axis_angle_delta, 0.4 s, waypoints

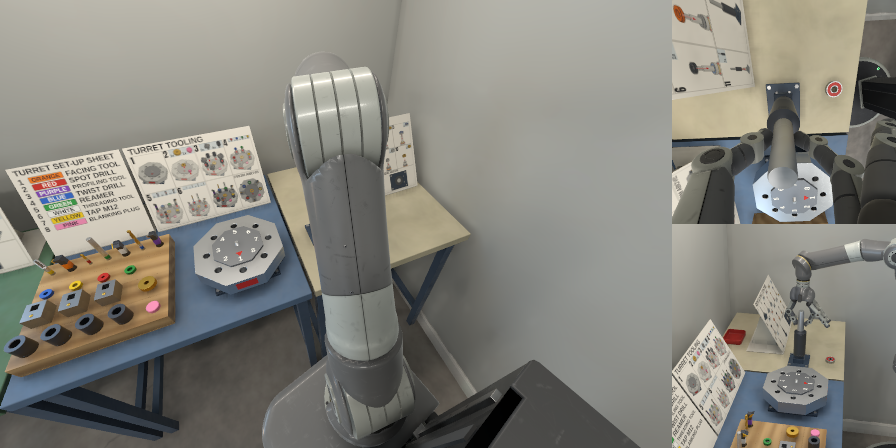R 553 -255 1072, 0 0 -100, -94 34 0, 24, tips 0 -26 176, 30 120 161, 0 22 178, -30 125 157. Base. Head -37 46. Camera 4 108 1584, 55 -42 -72, -61 -80 0

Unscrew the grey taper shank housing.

position: 0.0 0.0 0.0; gripper: 0.7; thumb: 0.0 3.5 -1.7; index: 0.0 -0.9 0.7; middle: 0.0 -4.7 -2.8; ring: 0.0 -1.3 1.1
